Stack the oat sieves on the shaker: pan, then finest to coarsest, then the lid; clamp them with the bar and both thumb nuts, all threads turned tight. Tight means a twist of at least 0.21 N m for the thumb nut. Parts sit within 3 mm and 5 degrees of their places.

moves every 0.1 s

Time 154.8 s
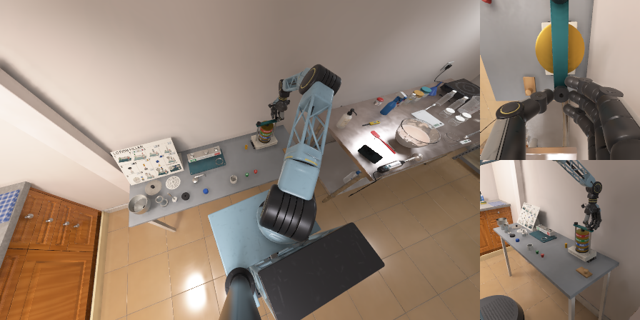C558 R579733492500600500483500598026t500477675i530517676m500526679r470518676e581599396

R498500500500547500500
R498500500500548500500
R499500500500548500500
R499500501500547500500
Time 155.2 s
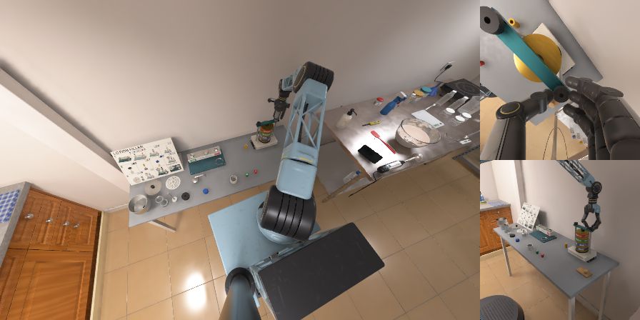C558 R579733492500600500550500587026t500477675i530517676m500526679r470518676e574597398

R498500501500547500500
R499500501500547500500e486499504
R499500501500548500500
R499500501500549500500
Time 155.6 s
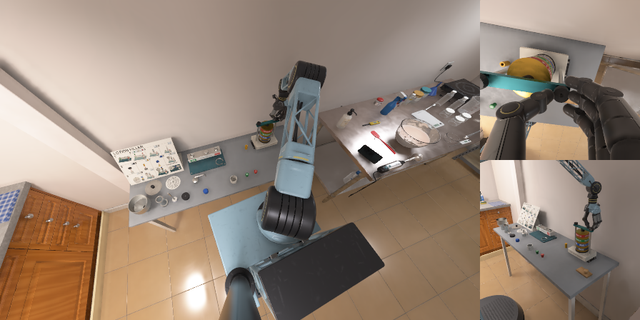C558 R578733493500600500594500535026t500477675i530517676m500526679r470518676e568596400

R499500501500549500500
R499500501500549500500
R500500501500550500500
R500500501500550500500e486502503
